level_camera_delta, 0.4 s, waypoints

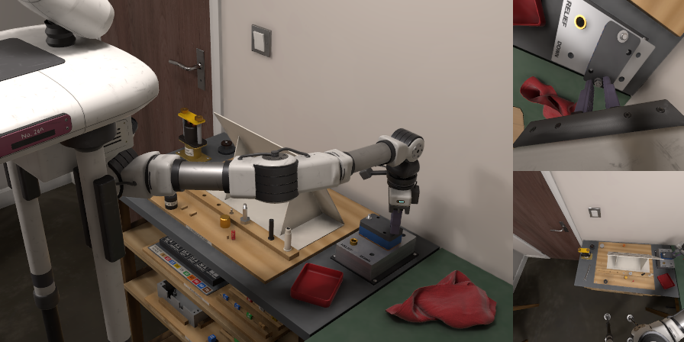R 344 906 1313, 0 100 1, 16 -1 99, 19. Base. Camera 1018, 0 50 87, 100 0 0

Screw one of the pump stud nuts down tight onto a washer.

R500500500500505500482 B500500500
